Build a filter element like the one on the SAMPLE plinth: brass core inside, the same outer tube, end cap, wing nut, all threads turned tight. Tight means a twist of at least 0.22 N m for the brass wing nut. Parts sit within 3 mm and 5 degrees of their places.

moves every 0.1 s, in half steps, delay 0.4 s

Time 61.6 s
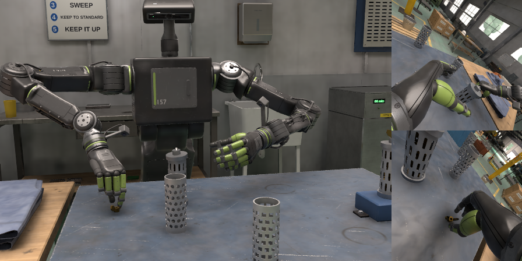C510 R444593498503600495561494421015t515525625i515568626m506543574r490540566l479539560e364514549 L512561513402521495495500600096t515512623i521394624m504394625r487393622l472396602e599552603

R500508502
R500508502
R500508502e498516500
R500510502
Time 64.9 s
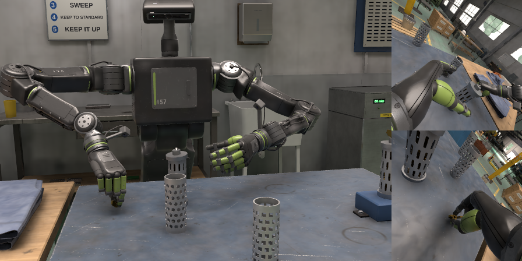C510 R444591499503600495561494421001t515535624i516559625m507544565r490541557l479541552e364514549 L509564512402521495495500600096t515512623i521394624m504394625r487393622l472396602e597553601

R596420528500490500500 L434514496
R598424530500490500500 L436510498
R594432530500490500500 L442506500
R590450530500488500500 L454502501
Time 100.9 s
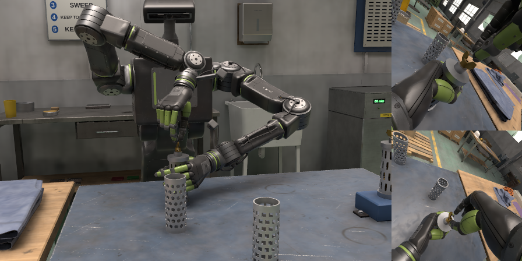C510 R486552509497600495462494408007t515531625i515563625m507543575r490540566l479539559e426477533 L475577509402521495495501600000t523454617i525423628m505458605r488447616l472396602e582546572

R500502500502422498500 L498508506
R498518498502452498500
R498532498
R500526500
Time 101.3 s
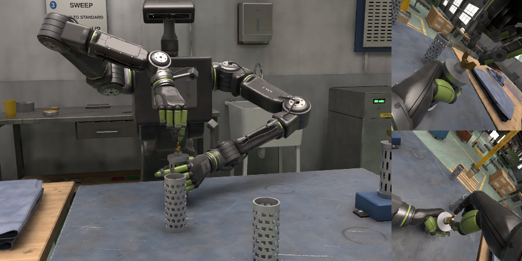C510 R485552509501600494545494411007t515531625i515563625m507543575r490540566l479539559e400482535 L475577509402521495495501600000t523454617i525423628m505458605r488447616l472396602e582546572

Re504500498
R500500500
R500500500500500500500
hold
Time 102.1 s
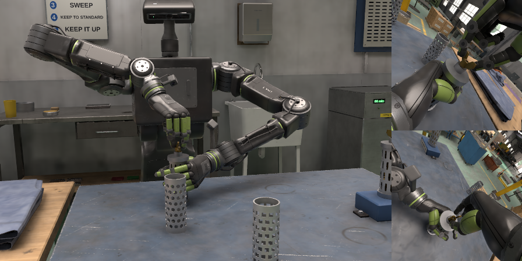C510 R486557509504600496575494434007t515531625i515563625m507543575r490540566l479539559e392488535 L475577509402521495495501600000t523454617i525423628m505458605r488447616l472396602e582546572

R502500502500610500500e613474481
R502498502498618500500i500499500
R502498502498622502500t502500500
R500500502500622502500
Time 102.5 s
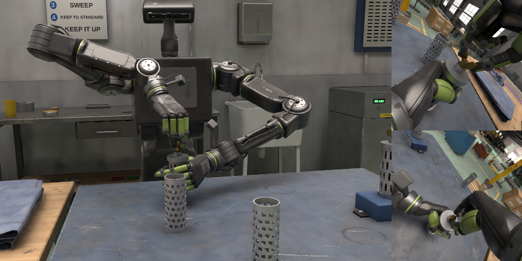C510 R485557509503600496555495417007t515531625i515563625m507543575r490540566l479539559e397488533 L475577509402521495495501600000t523454617i525423628m505458605r488447616l472396602e582546572

R500500502500622500500
R500500502500622500500e596514506
R500500504502622502500t503501500e589500518
R500498504500622502500t503501499
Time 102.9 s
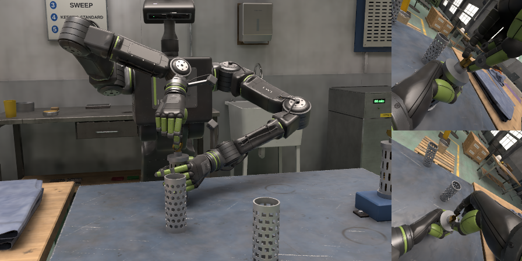C510 R486557509499600494474494404008t513530625i515563626m507543575r490540566l479539559e421484530 L475577509402521495495501600000t523454617i525423628m505458605r488447616l472396602e582546572

R500498502500620500500
R498500502500620500500
R496500502500620500500t499500500i500498499e514534493
R498500502500620498500
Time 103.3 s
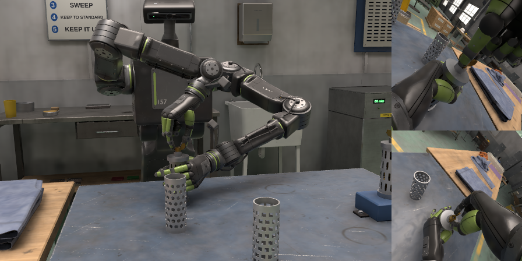C510 R486557509495600498408494460008t515530625i515563626m507543575r490540566l479539559e442486531 L475577509402521495495501600000t523454617i525423628m505458605r488447616l472396602e582546572

R498498502500620498500
R498496502500574498500
R498490502500480500500e514490507
R500484504500408500500e537466522
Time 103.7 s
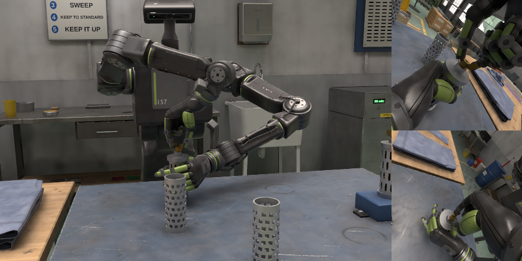C510 R486557509494600502412494547007t516531624i515562625m507543575r490540566l479539559e449494530 L475577509402521495495501600000t523454617i525423628m505458605r488447616l472396602e582546572

R500482504500382500500i500501500e525462520
R498484502500378502500e497472510
R496484500500378502500e485460511
R496486500500380500500e479434523
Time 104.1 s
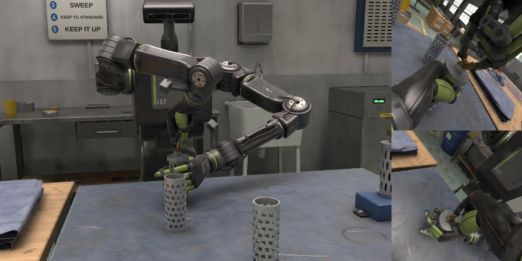C510 R485557509496600504440494580007t515531624i515562625m507543575r490540566l479539559e446496528 L475577509402521495495501600000t523454617i525423628m505458604r488447616l472396602e582545572

R496488502500380500500e463434522
R496492502500380502500e439458508
R498496502500380500500e420478497
R498498502500382500500 L498510504
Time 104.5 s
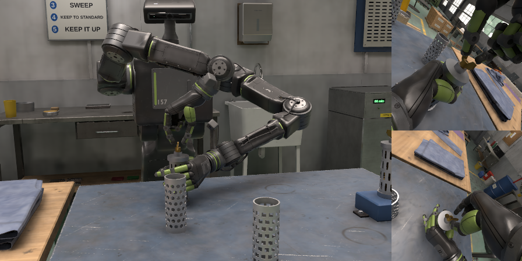C510 R486554509494600500400494504007t515531624i516562625m507543575r490540566l479539559e447487532 L475577509402521495495501600000t523454617i525423628m505458605r488447616l472396602e582546572

R496498502500382500500
R496498502500380500500
R496498500500380500500e370520504
R498498500500388500500
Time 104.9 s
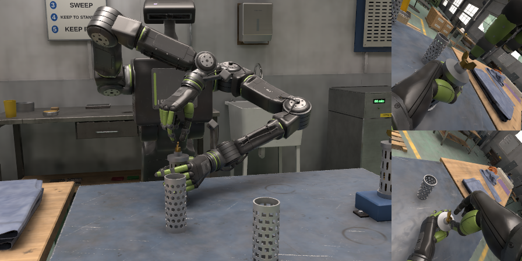C510 R486552509496600496435494425007t515531624i516562625m507543575r490540566l479539559e434477534 L475577509402521495495501600000t523454617i525423628m505458605r488447616l472396602e582546572

R498498500500402498500
R498498500502412498500 L498508506
R498510498502436498500
R498528496500470498500e484522497
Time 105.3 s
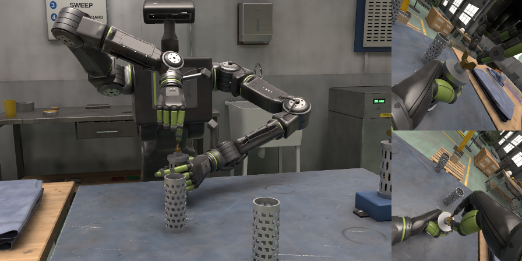C510 R486552509500600494518494402007t515531624i516562625m507543575r490540566l479539559e410478534 L475577509402521495495501600000t523454617i525423628m505458605r488447616l472396602e582546572

R500532500500514500500e509520487
R500518502502558500500
R502502502500586498500
R502498500498602498500
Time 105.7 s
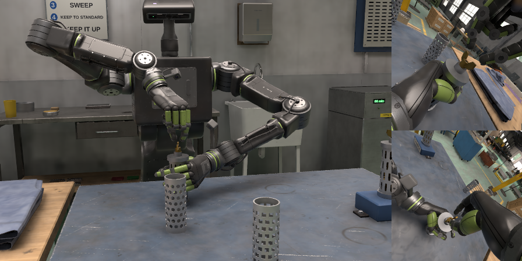C510 R486553509504600496573494432007t515531624i516562625m507543575r490540566l479539559e393485536 L475577509402521495495501600000t523454617i525423628m505458605r488447616l472396602e582546572

R502498500500614500500e621474484
R502498500500622500500
R500498500500624502500t501501501i499500501
R500500502500624502500
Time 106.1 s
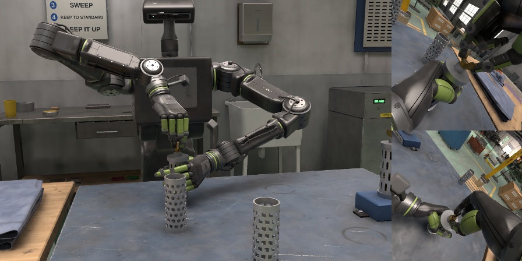C510 R485557509503600495547494412007t515531624i516563625m507543575r490540566l479539559e400487533 L475577509402521495495501600000t523454617i525423628m505458605r488447616l472396602e582546572

R500500502500624502500e602520500
R498500504500622502500t502501500e593510512
R498500504502620500500
R500498502500620500500t502501499
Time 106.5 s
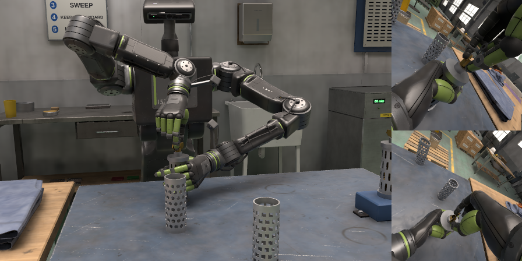C510 R486557509499600494464494407008t514530624i516563625m507543575r490540566l479539559e424484530 L475577509402521495495501600000t523454617i525423628m505458605r488447616l472396602e582546572

R498500502500620500500t500500499
R496500502500620500500e524532496
R498500502500620498500
R500498502500620498500i500500499e487524489
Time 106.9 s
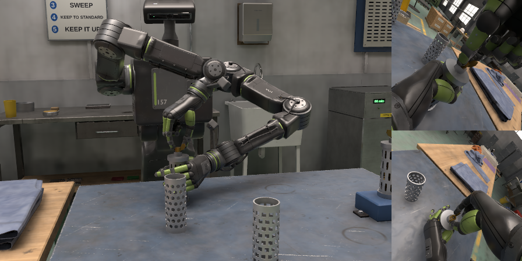C510 R486557509495600498405494471007t515531625i515563626m507543575r490540566l479539559e443487531 L475577509402521495495501600000t523454617i525423628m505458605r488447616l472396602e582546572

R498498502502608498500
R498492504500530500500
R498486504500438500500e525480514
R500484504500390500500e533464522
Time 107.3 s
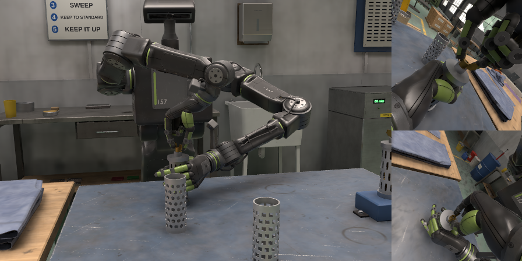C510 R486558509495600502418494556007t515531624i515563626m507543575r490540566l479539559e448495529 L475577509402521495495501600000t523454617i525423628m505458605r488447616l472396602e582546572

R500484502500380500500e511466515
R498484502500378500500e490468507
R496484500500378502500e472466504
R496488502498380502500
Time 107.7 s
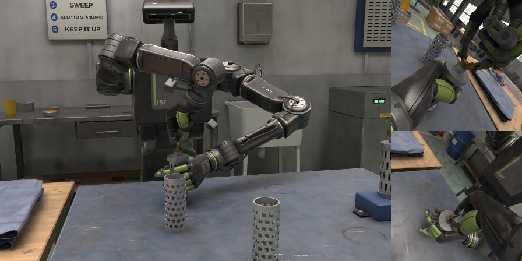C510 R486556509496600504432494573007t515531624i515562625m507543575r490540566l479539559e447495529 L475577509402521495495501600000t523454617i525423628m505458604r488447616l472396602e582545572

R498490502500380500500
R498494502500380500500
R496496502500380500500
R496498502500380500500
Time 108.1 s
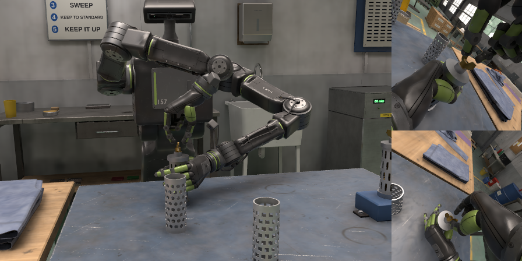C510 R486554509494600500400494493007t515531624i515562625m507543575r490540566l479539559e445487531 L475577509402521495495501600000t523454617i525423628m505458605r488447616l472396602e582546572

R496498502500380500500e384498503
R498498502500382500500
R498498500500382500500
R496498500500392500500e387532515
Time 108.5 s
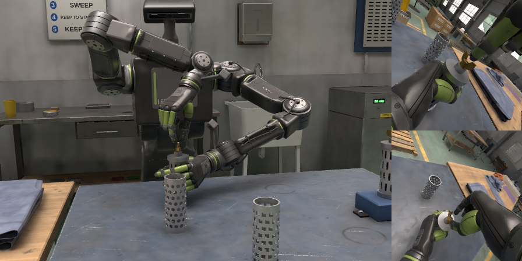C510 R486553509497600495443494418007t515531624i515562625m507543575r490540566l479539559e431480532 L475577509402521495495501600000t523454617i525423628m505458605r488447616l472396602e582546572

R496500500500406498500
R498502500500422498500
R498520498500454498500
R500534498
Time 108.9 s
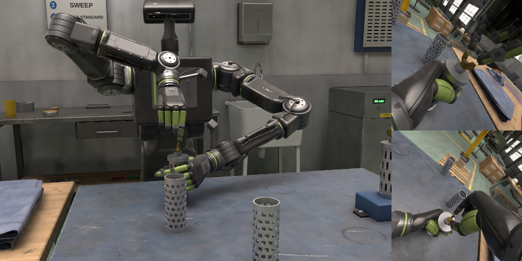C510 R486552509501600494528494404007t515531624i515562625m507543575r490540566l479539559e405483533 L475577509402521495495501600000t523454617i525423628m505458604r488447616l472396602e582546572

R500526500
hold
hold
R500498500502506500500
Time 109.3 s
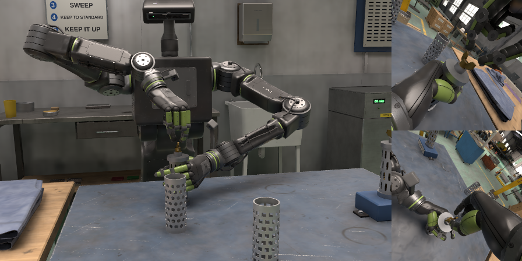C510 R486554509504600495575493434007t515531624i515562625m507543575r490540566l479539559e392489535 L475577509402521495495501600000t523454617i525423628m505458604r488447616l472396602e582546572

R500498500502532500500
R500500502500560500500e545482489
R500498504498576500500
R500498502498578500500
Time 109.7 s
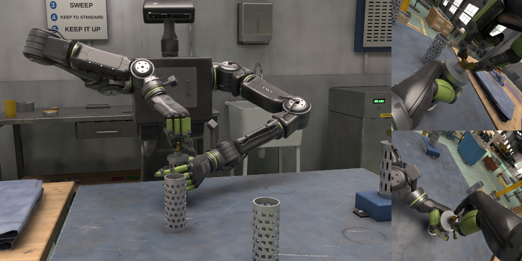C510 R486558509505600495575494434007t515531624i515562625m507543575r490540566l479539559e392491534 L475577509402521495495501600000t523454617i525423628m505458604r488447616l472396602e582546572

R502498500500578500500
R500498500500580500500i500500501
R500500502500580502500e591488492
R500500502500578502500 L498510506
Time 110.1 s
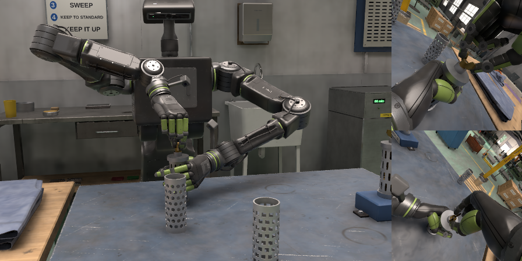C510 R485558509503600495546494411007t515530624i515562625m507543575r490540566l479539559e399488532 L475577509402521495495501600000t523454617i525423628m505458604r488447616l472396602e582546572

R500498502500578502500t502502501
R500500502500578500500
R498500502500578500500
R498500502502578500500t503502500i499500499e562508504
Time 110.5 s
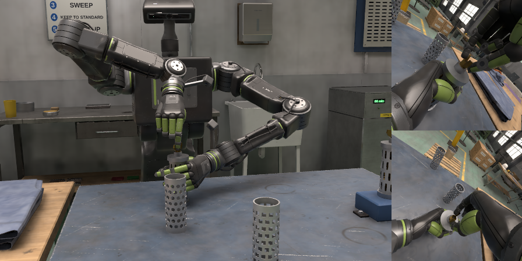C510 R486558509500600494490494401008t514530624i516563626m507543575r490540566l479539559e417485529 L475577509402521495495501600000t523454617i525423628m505458604r488447616l472396602e582546572

R498500502502578500500e561494512
R498500502500578500500 L498508506
R496500502500576502500t504502499e549504511
R496500502500576500500t505502499
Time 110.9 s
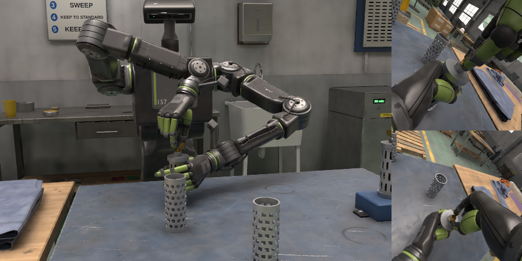C510 R486557509496600495437494422008t514530625i516563626m507543575r490540566l479539559e432487529 L475577509402521495495501600000t523454617i525423628m505458604r488447616l472396602e582546572

R498500504500578500500i499499500
R498500502500578500500t506502500e517542489
R498500502500578498500i498498500e513534491
R498500504500574498500t507503499e510518497
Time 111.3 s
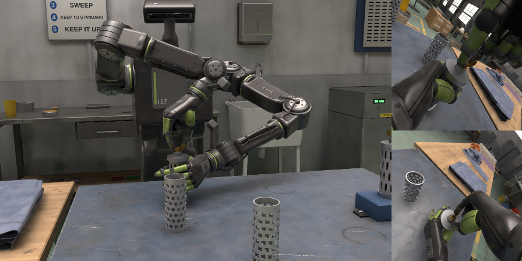C510 R486557509494600498405494469008t513530625i516564625m507543575r490540566l479539559e443487531 L475577509402521495495501600000t522454617i525423628m505458604r488447616l472396602e582546572

R498500504502558498500
R500500504502538498500t509504499
R500500504500528498500t510505499i498499499e502506498
R498498502500494500500
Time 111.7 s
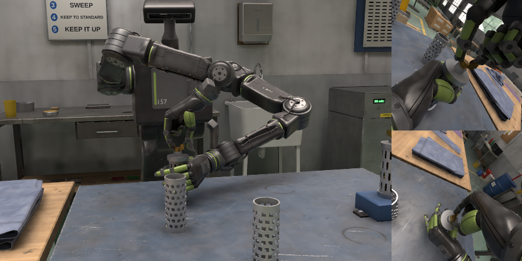C510 R486557509494600501404494526009t512530625i516563626m507543575r490540566l479539559e448493530 L475577509402521495495501600000t522454617i525423628m505458604r488447616l472396602e582546572

Rt512506499 L500508502
Ri498500500
Rt510507499
hold
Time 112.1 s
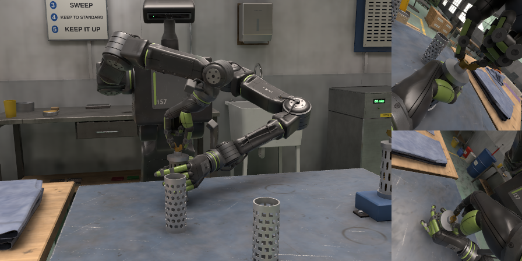C510 R485557509494600503417494555009t511529624i516562626m507543575r490540566l479539559e448494530 L475577510402521495496501600000t522454617i525423628m505458604r488447616l472396602e582546572

R498498502500490498500t511501499i497507499 Lt499493497i500502500m500502498r500501500
R498498502500458498500t511499499i497509499e492498498 Lt500498499i500501500m500500499r500501500
R498492502500438498500i497510499 Lt500501500i500498500m500499500r500498500
R496478500500450498500t507498499i497507500 Lt500503500i500496499m500497501r500496500
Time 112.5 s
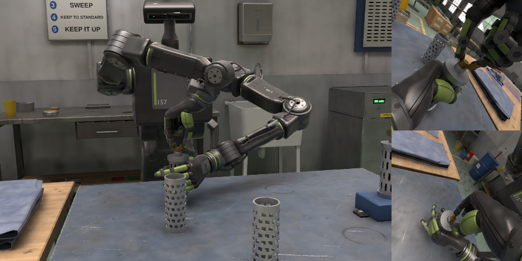C510 R485557509494600503413493549009t514529624i515562625m507543575r490540566l479539559e449494530 L475577509402521496496501600000t522454617i525423628m505458604r488447616l472396602e582546572

R494462500498466498500t503498500i500501501e491458513 Lt499507502i500493499m500492505r499491501
R488442501498464500500t500499500i501497501e488434525 Lt495528506i498487497m499470515r498478504
R478428505500452500500t495499501e470426528 Lt493545506i498478496m500446517r499471505
R455426509500442500500t493499501e438430522 Lt495545503i496479497m499447513r498460505
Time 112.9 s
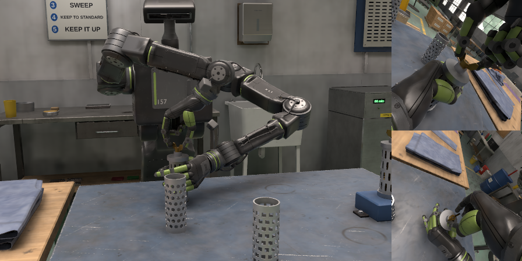C510 R486556509494600501402494520015t522527624i514571625m507543575r490540566l479539559e448492530 L475577509402521496496501600002t523456618i526421628m505457605r488446616l472396602e582546572

R437434510500438500500t493499501e418426529 Lt497527500i497488499m500472504r500474502
R429440510500438500500e410430536 Lt499514499m500488501r501486500
R437446508500444502500t498500500e415438543 Li499500500m500496500r502492498
R453460507500458502500e437454538
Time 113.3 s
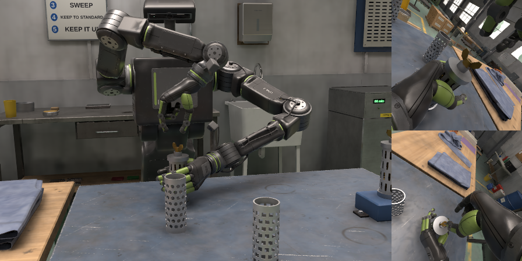C510 R482544509495600499401495489016t521525624i515570626m507543575r490540566l479539559e443480534 L476578509402521495495500600067t517490625i524402625m505416624r486420621l471395602e582547573

R472474504500474500500e460474526 L504496502t500501500
Re481492509 L516496503m500499500
R498496502 L534494502
L556490504
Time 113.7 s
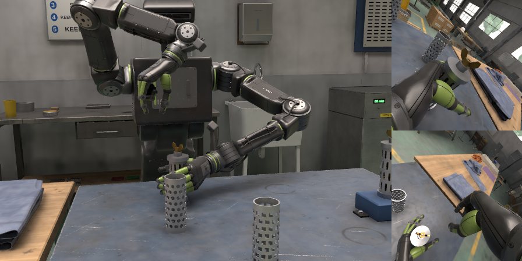C510 R469532511496600497415495448017t515524625i515570626m507543575r490540566l479539559e425465542 L475578510402521495495500600096t515511623i521395624m504395625r487396622l472395602e582547573

L574482507
L578470509
L578458507
L574444505
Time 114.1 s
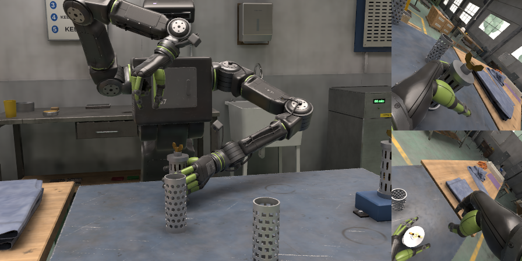C510 R467530511496600497419495442017t515524625i515570626m507543575r490540566l479539559e419461546 L480578510402521495495500600096t515512623i521394624m504394625r487394621l472395602e584547576

L568434504
L560424504
L558422504
L556422503
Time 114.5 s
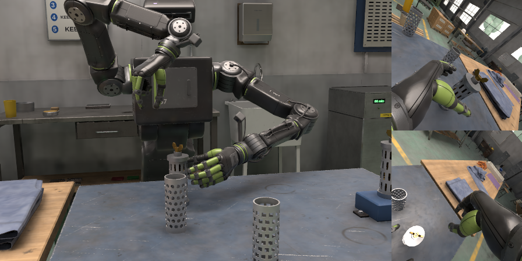C510 R467530511496600497419495442017t515524625i515570626m507543575r490540566l479539559e419461546 L498571511402521495495500600096t515512623i521394624m504394625r487394621l472395602e593553591

L550428503
L536446502
L522466501
hold
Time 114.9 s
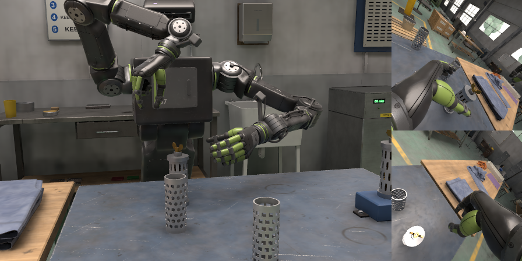C510 R467530511496600497419495442017t515524625i515570626m507543575r490540566l479539559e419461546 L512555511402521495495500600096t515512623i521394624m504394625r487394621l472395602e599549600

hold
L496498502
hold
L498498502
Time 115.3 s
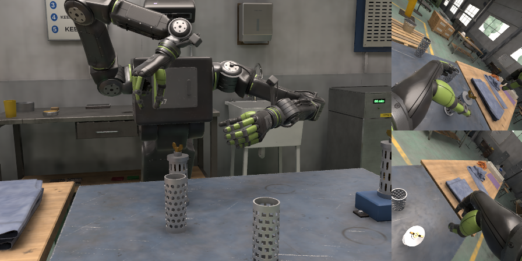C510 R467530511496600497419495442017t515524625i515570626m507543575r490540566l479539559e419461545 L519546512402521495495500600096t515512623i521394624m504394625r487394621l472395602e602544604

hold
R494498502
hold
hold
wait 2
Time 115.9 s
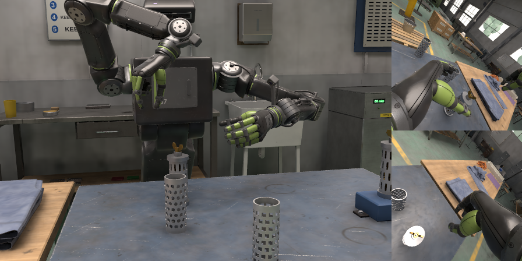C510 R467530511496600497419495442017t515524625i515570626m507543575r490540566l479539559e419461546 L519546511402521495495500600096t515512623i521394624m504394625r487394621l472395602e602544604

hold
hold
hold
hold
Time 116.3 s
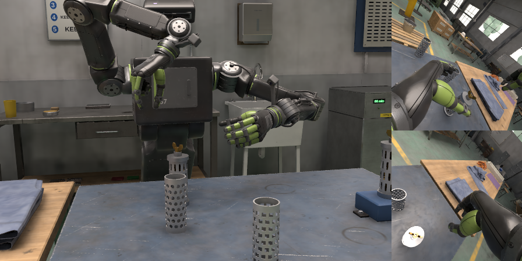C510 R467530511496600497419495442017t515524625i515570626m507543575r490540566l479539559e419461546 L519546511402521495495500600096t515512623i521394624m504394625r487394621l472395602e602544604

hold
hold
hold
hold
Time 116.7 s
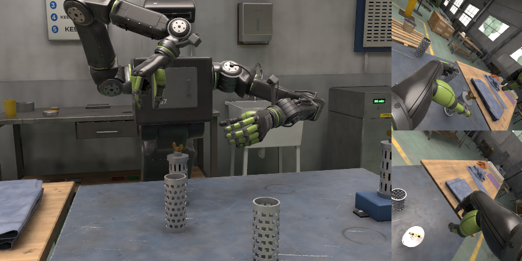C510 R467530511496600497419495442017t515524625i515570626m507543575r490540566l479539559e419461546 L519546511402521495495500600096t515512623i521394624m504394625r487394621l472395602e602544604

done
